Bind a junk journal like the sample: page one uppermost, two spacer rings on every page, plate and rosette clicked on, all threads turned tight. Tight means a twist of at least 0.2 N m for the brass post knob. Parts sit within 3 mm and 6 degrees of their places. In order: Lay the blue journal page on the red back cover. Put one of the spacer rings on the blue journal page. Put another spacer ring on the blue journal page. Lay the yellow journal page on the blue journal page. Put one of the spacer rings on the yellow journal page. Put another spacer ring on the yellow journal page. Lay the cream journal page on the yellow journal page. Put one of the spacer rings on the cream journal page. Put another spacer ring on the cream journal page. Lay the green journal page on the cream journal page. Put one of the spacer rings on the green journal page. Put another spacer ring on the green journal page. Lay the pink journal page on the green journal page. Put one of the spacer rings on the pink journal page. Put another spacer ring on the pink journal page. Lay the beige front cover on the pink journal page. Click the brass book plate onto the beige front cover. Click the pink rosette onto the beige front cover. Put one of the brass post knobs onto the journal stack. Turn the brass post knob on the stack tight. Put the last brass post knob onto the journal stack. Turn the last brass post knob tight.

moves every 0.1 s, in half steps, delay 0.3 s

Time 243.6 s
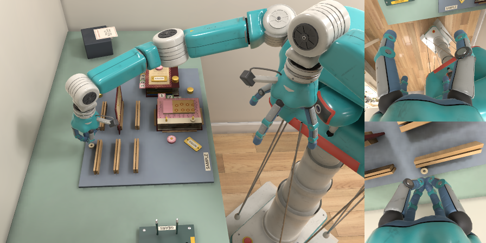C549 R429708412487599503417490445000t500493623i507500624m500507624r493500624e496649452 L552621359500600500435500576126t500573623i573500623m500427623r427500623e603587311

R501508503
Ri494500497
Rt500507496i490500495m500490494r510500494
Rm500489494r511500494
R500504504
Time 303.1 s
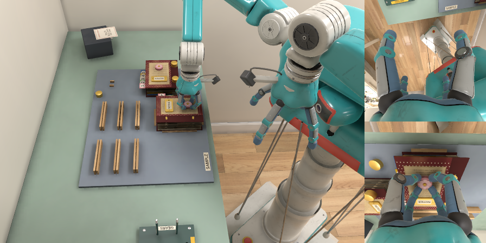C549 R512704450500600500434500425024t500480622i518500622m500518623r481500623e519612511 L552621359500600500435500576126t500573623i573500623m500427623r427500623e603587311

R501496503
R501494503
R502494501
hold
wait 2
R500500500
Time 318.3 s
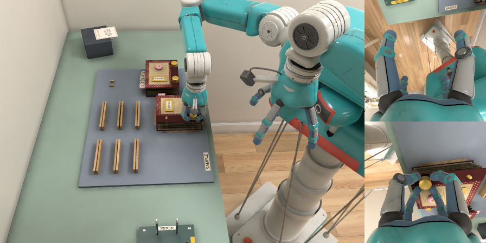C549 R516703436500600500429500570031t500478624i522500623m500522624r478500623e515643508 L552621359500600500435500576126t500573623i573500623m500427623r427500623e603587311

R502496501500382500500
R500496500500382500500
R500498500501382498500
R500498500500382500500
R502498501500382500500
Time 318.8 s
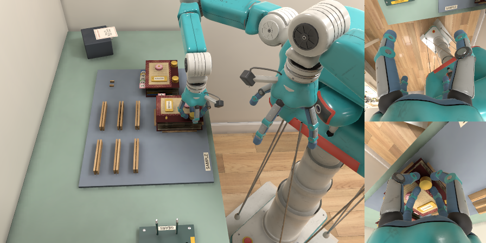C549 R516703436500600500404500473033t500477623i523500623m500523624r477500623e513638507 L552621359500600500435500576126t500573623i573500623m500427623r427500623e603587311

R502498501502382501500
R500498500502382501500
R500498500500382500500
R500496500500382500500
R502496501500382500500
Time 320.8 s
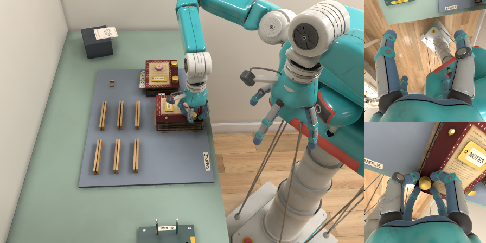C549 R516703436500600500530500596033t500477623i523500623m500523624r477500623e511628505 L552621359500600500435500576126t500573623i573500623m500427623r427500623e603587311

R504494502500516500500
R504496502500516500500t500506500i495500500m500494500r505500500
R502498501500516500500t500504499i494500499m500493499r506500499
R501498503500516500500t500501499i494500499m500493499r506500499
R501498503500516500500i499500499m500498499r503500500
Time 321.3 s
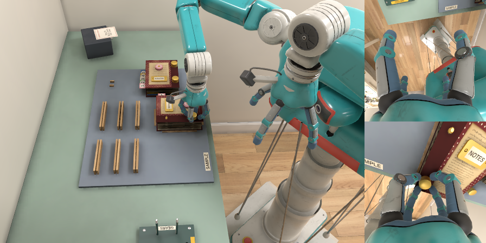C549 R516702436500600500534500594026t500481624i521500624m500520624r480500623e511628505 L552621359500600500435500576126t500573623i573500623m500427623r427500623e603587311

R502498501500526500500t500507497i493500497m500493496r506500497
R500498500500544500500t500512495i487500493m500488493r512500493
R500498500500576500500t500514494i482500491m500483491r516500491
R501498503500602500500
R501496503500614500500i484500492
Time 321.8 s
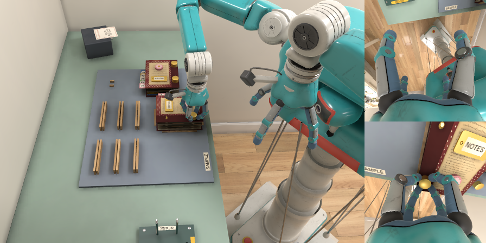C549 R516703436500600500553500585020t500482623i518500623m500516623r484500623e511628505 L552621359500600500435500576126t500573623i573500623m500427623r427500623e603587311

R502496501500616500500
R502498501500618500500
R501498503500618500500
R501496503500618500500
R501498503500618500500
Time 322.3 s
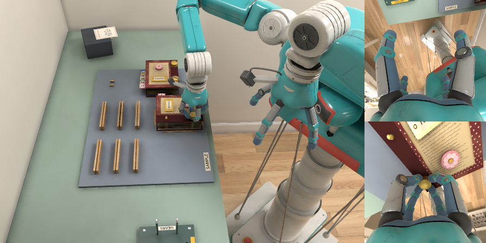C549 R516703436500600500600500505019t500483623i517500623m500515623r484500623e511630506 L552621359500600500435500576126t500573623i573500623m500427623r427500623e603587311

R501498503500618500500
R501498503500618500500
R503498503500618500500
R503498503500616500500
R501498503500616500500
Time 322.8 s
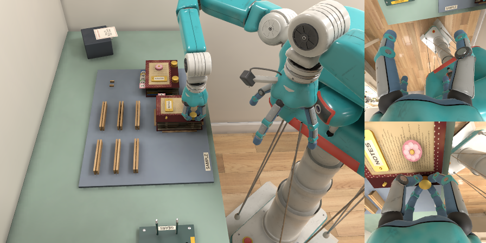C549 R516703436500600500560500420019t500483623i516500623m500515623r484500623e512632506 L552621359500600500435500576126t500573623i573500623m500427623r427500623e603587311

R503498503500618500500
R503498503500618500500
R503498503500618500500
R503498503500618500500e505520502
R504498502500618500500
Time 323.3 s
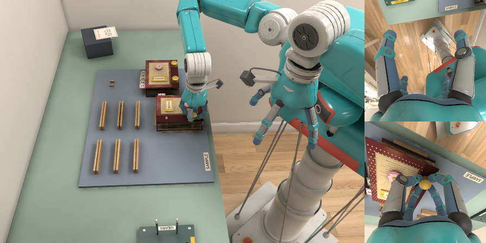C549 R516703436500600500457500409019t500483623i517500623m500516623r484500623e512635507 L552621359500600500435500576126t500573623i573500623m500427623r427500623e603587311

R504498502498618499500
R502498501498616499500
R502498501500616500500
R502498501500618500500
R502498501500618500500
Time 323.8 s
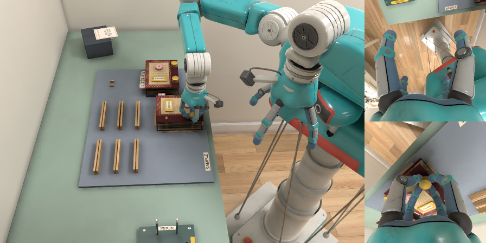C549 R516703436500600500400500496019t500483623i517500623m500516623r484500622e513639507 L552621359500600500435500576126t500573623i573500623m500427623r427500623e603587311

R502498501500610500500
R502498501500570500500
hold
hold
hold
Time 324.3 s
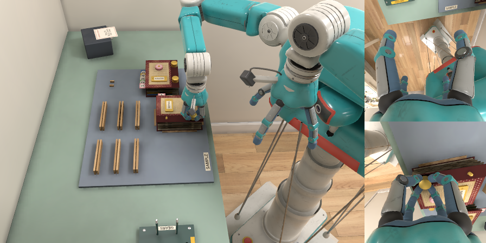C549 R516703436501600500447500585019t500483623i517500623m500515623r484500622e515644508 L552621359500600500435500576126t500573623i573500623m500427623r427500623e603587311

R502498501499492502500t500506497i492500496m500491496r508500496
R502496501500486500500t500499500i499500500m500499500r501500500
R502496501500482500500t500498500i501500500m500501500r499500500
R500498500500480500500t500498500i502500500m500503500r497500500
R502498501500470500500t500497500i503500500m500504500r496500500
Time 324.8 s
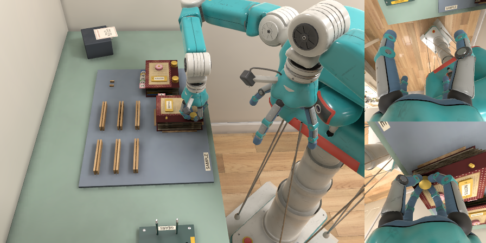C549 R516703436500600500455500589019t500483623i517500623m500516623r484500622e515644508 L552621359500600500435500576126t500573623i573500623m500427623r427500623e603587311

R502498501500454500500t500496500i505500500m500506500r495500500
R500498500500424500500
R500498500500398500500i502500500
R500496500500386500500
R502496501500382500500r499500500
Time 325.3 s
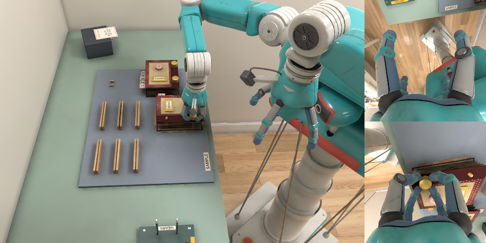C549 R516703436500600500433500574028t500479624i521500623m500520624r480500623e515643508 L552621359500600500435500576126t500573623i573500623m500427623r427500623e603587311

R502498501500382500500
R502498501500382500500
R500498500500382500500
R500496500500382500500
R502496501500382500500
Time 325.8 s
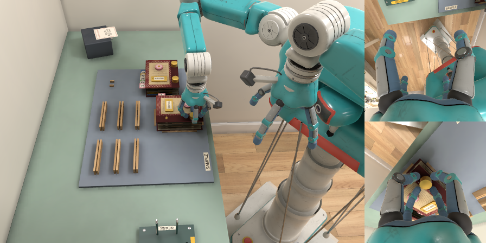C549 R516703436500600500402500482033t500477624i523500623m500523624r477500623e513638507 L552621359500600500435500576126t500573623i573500623m500427623r427500623e603587311

R502498501500382500500
R502498501500382500500
R500498500500382500500
R500496500500382500500
R502498501500382500500
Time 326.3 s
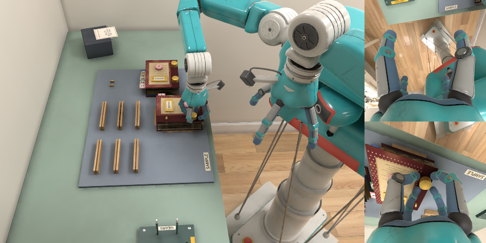C549 R516703436500600500470500404033t500477624i523500623m500523624r477500623e512635507 L552621359500600500435500576126t500573623i573500623m500427623r427500623e603587311

R502498501500380500500
R502498501500382500500
R502496501500382500500
R502496501500382500500
R502498501500382500500
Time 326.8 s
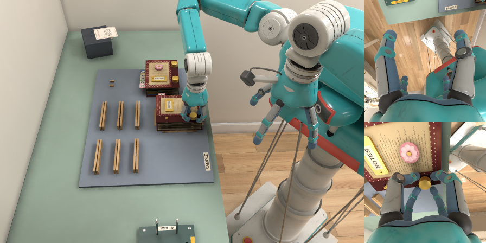C549 R516703436500600500571500430033t500477624i523500623m500523624r477500623e512632506 L552621359500600500435500576126t500573623i573500623m500427623r427500623e603587311

R502498501500382500500
R500498500499382502500
R499498502499382502500
R501496503502382501500
R502496501502390501500
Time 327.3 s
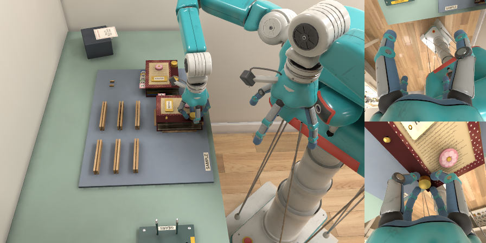C549 R516703436501600500595499531033t500477624i523500623m500523624r477500623e511630505 L552621359500600500435500576126t500573623i573500623m500427623r427500623e603587311

R502498501500430500500
R500498500500474500500
hold
R502498501500500500500
Rt500505500i495500500m500495500r504500500
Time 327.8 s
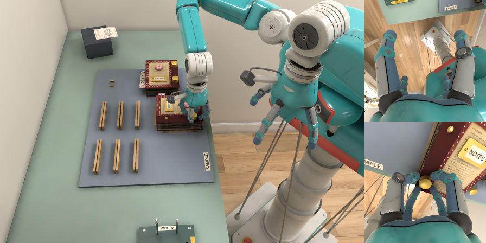C549 R516703436500600500531500595033t500477624i523500623m500523624r477500623e511628505 L552621359500600500435500576126t500573623i573500623m500427623r427500623e603587311

R502498501500508500500t500506500m500494500r505500500
R500498500500516500500t500506500i494500500m500494500
R500498500500516500500t500506500i494500500m500494500r505500500
R502498501500514500500t500501499i499500499m500494499r505500500
R502498501500514500500t500500499i500500499m500498499r505500500
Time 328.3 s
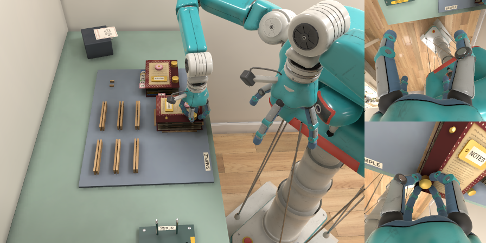C549 R516703436500600500532500595025t500481624i520500624m500519624r480500623e511628505 L552621359500600500435500576126t500573623i573500623m500427623r427500623e603587311

R502498501500518500500t500505498i494500498m500495498r503500499
R502498501500528500500t500510496i487500495m500490495r507500496
R499498502500544500500t500512495i484500493m500487493r510500494
R501498503500574500500
R504498502499602502500i486500494m500487494r510500495
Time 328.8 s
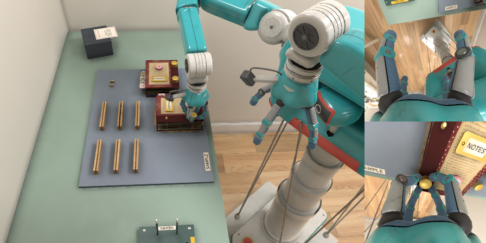C549 R516703436500600500550500587021t500482624i518500624m500516624r484500623e511629505 L552621359500600500435500576126t500573623i573500623m500427623r427500623e603587311

R504498502499614502500
R503496503498618499500t500512495i485500493m500486494r512500494
R503498503498618499500t500513494i483499492m500485493r514499493
R503498503500618500500t500514493i482499491m500483491r515499492
R505498504500618500500i483499491r515499492
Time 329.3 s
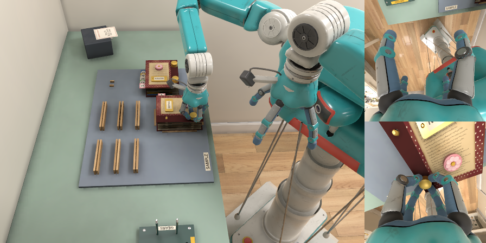C549 R516703436499600500596500526019t500483624i517500623m500516623r484500623e511630505 L552621359500600500435500576126t500573623i573500623m500427623r427500623e603587311

R505498504500618500500t500514493i483499491r516499492
R505498504498616499500
R505498504498616499500
R507498503501618498500
R507498503501618498500
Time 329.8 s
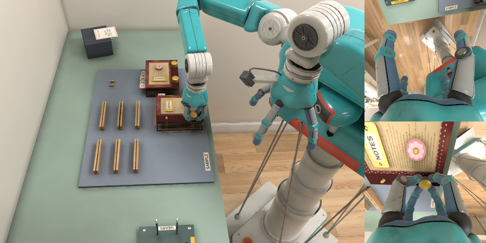C549 R516703436499600500568500427019t500483624i516500623m500516623r484500623e512632506 L552621358500600500435500576126t500573623i573500623m500427623r427500623e603587311

R507498505500618500500
R507498503500616500500
R507498503498616499500
R507498503498618499500
R507498503500618500500
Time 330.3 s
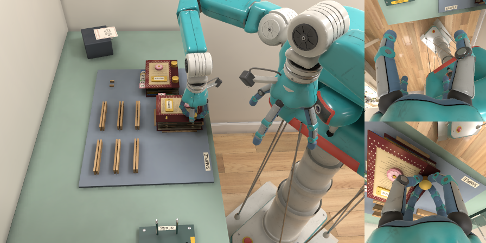C549 R516703436499600500467500406019t500484623i516500623m500516623r484500623e512634507 L552621359500600500435500576126t500573623i573500623m500427623r427500623e603587311

R507498503501618498500
R507500503499618497500
R507500503498616499500
R507498503500616500500
R507498503501618498500
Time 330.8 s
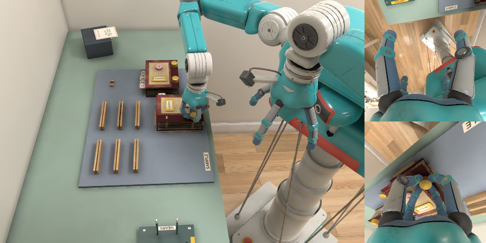C549 R516703436500600500401500485019t500484623i517500623m500516623r484500623e513638507 L552621359500600500435500576126t500573623i573500623m500427623r427500623e603587311

R507500503501618498500e507528503
R507500503500610500500e509530504
R507498505500568500500
R507498505500524500500
R507498505501504498500i481499491m501483491r513499493
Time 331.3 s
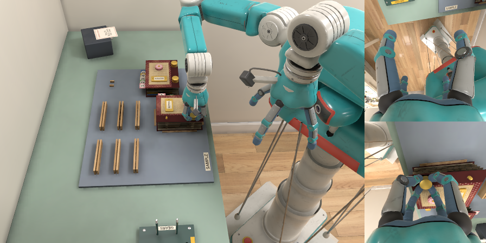C549 R516703436500600500440500580019t500484623i518500623m500516623r485500622e515643508 L552621359500600500435500576126t500573623i573500623m500427623r427500623e603587311

hold
hold
R505498502500490500500t500510496i485499494m501487494r510499495
R504498502500484500500t500503498i495500498m500495498r504500498
R502498501500480500500t500499500i501500500m500501500r499500500
